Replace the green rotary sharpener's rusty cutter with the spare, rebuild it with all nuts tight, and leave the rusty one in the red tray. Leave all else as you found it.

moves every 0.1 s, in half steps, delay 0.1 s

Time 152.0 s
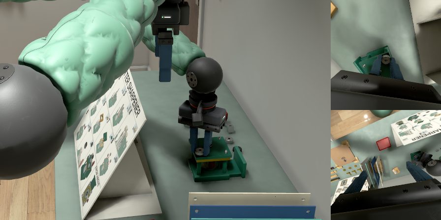C528 R501604489500600500492500600110e458567371 L526690552500600501406500533024e440600639

L496496499498484499500
hold
hold
hold
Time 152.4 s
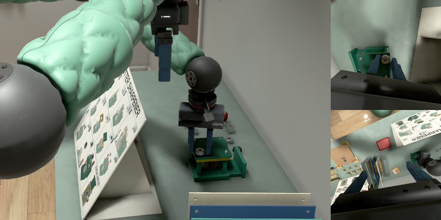C528 R501604489500600500492500600110e458567371 L526690552500600500401500510032e439601640

hold
hold
hold
L496496499500544500500e510498486
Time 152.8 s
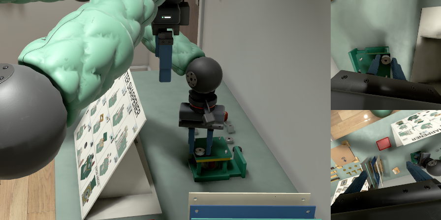C528 R501604489500600500492500600110e458568371 L526690552500600500401500511032e439601639

L496496499502590501500
L498496499502614501500
L498498499500614500500e511506484
L498498499500616500500
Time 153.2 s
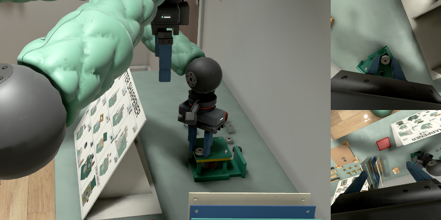C528 R501604489500600500492500600110e458568371 L526690552500600501425500566032e440600639

L498496499500614500500e510498486
L498498499500614500500
L500494500500614500500
L498496499502614501500e511502484
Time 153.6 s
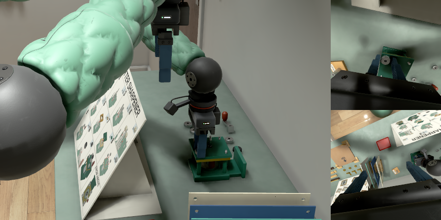C528 R501604489500600500492500600110e458568371 L526691552500600500486500599032e440599639

L498496499502614501500
L499496498500614500500
L496498499499616502500e511508484
L498498499500614500500
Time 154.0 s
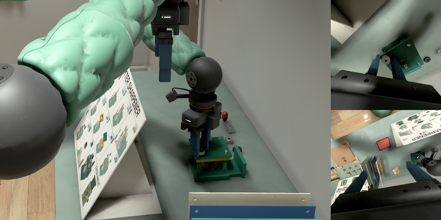C528 R501604489500600500492500600110e458568371 L526691552500600500569500572032e440598639

L498496499500618500500e511504484
L496498501500614500500
L498496499500614500500e511504484
L496498499500614500500
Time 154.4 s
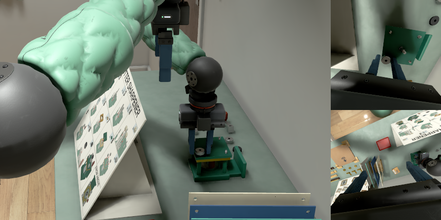C528 R501604489500600500492500600110e458567371 L526690552500600500600500498032e440597639

L498496499500614500500e510500486
L498498501500614500500
L498496499500616500500
L498494499500616500500e511504484
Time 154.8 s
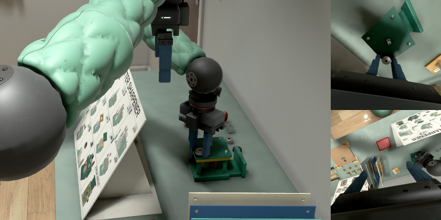C528 R501604489500600500492500600110e458568371 L526691552500600500567500426032e440596638

L498496499501616498500
L498496499501614498500
L496498499500612500486e511510484
L498496499500578500500
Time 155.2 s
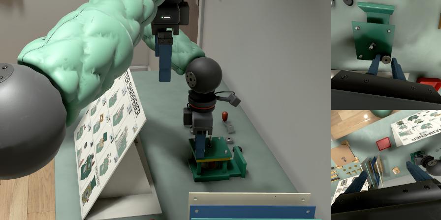C528 R501604489500600500492500600110e458568371 L526691552500600500492500400032e440596639

L500496500500536500500
hold
L498498499500496500500
L498498499500462500492
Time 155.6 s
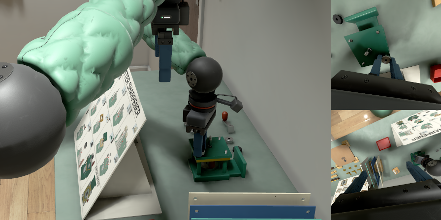C528 R501604489500600500492500600110e458567371 L526690552500600500467500406024e441596638

L498498499500420500500e511512484
L498498499501394498500
L498498499501386498500e508510488
L498498501500382500500
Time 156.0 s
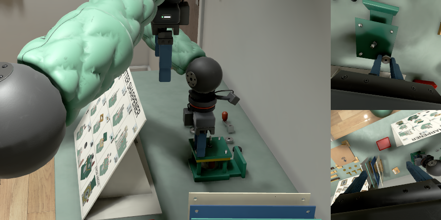C528 R501604489500600500492500600110e458567371 L526690552500600500522500403024e441596638

L498498501500382500500e511512484
L498498501500386500500
L498498501500388500500e510508486
L498498501500384500500
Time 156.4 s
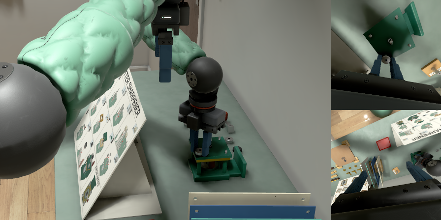C528 R501604489500600500492500600110e458567371 L526690552500600500587500450024e440597638

L497498503501384498500
L497498503501386498500e508514488
L497498503500386500500
L495498503500386500500e508512488
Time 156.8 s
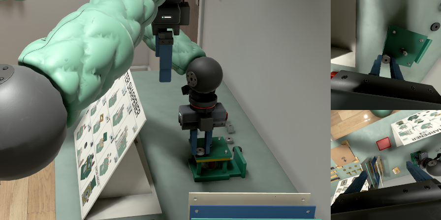C528 R501604489500600500492500600110e458568371 L526690552500600500595500530024e440597639

L495498503500386500500
L495498503502386501500e511510484
L495498503502386501500
L493498502500384500500e508514488
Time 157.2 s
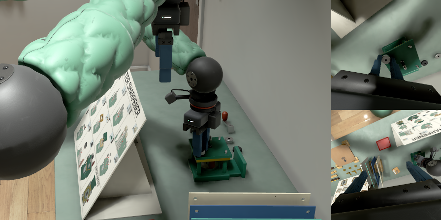C528 R501604489500600500492500600110e458567371 L527690552500600500545500590024e440598639

L493498502500384500500
L494498500499386502500e508510488
L494498500499386502500
L494498500499384502500e508510488
